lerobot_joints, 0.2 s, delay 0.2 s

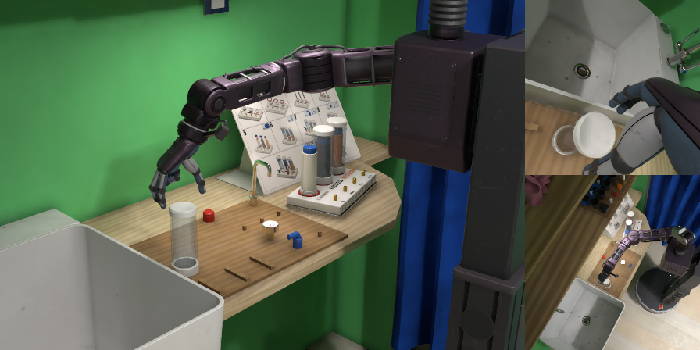R joints 83 -16 -93 61 75 -61 20, 465 258 179, -9 -15 -98, 50 85 -18, 71, tips 12 -3 104, 20 81 105, 6 81 105, -8 34 55, -18 33 50. Torso joints 721. Base. Camera -451 1211 733, 56 -75 -36, -80 -60 0
{"j1.pos": 82.6, "j2.pos": -15.7, "j3.pos": -92.8, "j4.pos": 61.3, "j5.pos": 74.8, "j6.pos": -60.5, "j7.pos": 20.5, "grip.pos": 89, "thumb_x.pos": 12.0, "thumb_y.pos": -2.8, "thumb_z.pos": 104.2, "index_x.pos": 20.1, "index_y.pos": 81.4, "index_z.pos": 105.5, "middle_x.pos": 5.6, "middle_y.pos": 81.1, "middle_z.pos": 104.9, "ring_x.pos": -8.0, "ring_y.pos": 33.8, "ring_z.pos": 55.3, "little_x.pos": -17.8, "little_y.pos": 33.2, "little_z.pos": 50.4, "t1.pos": 720.8, "forward.pos": 0.0, "left.pos": 0.0, "turn_left.pos": 0.0}

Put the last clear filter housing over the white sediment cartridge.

{"j1.pos": 79.2, "j2.pos": -16.3, "j3.pos": -94.4, "j4.pos": 59.2, "j5.pos": 72.4, "j6.pos": -58.1, "j7.pos": 20.3, "grip.pos": 89, "thumb_x.pos": 12.2, "thumb_y.pos": -2.9, "thumb_z.pos": 104.2, "index_x.pos": 20.3, "index_y.pos": 82.1, "index_z.pos": 105.4, "middle_x.pos": 5.4, "middle_y.pos": 81.8, "middle_z.pos": 104.9, "ring_x.pos": -8.1, "ring_y.pos": 33.9, "ring_z.pos": 54.7, "little_x.pos": -17.6, "little_y.pos": 33.3, "little_z.pos": 50.5, "t1.pos": 720.8, "forward.pos": -0.2, "left.pos": -0.1, "turn_left.pos": 0.0}
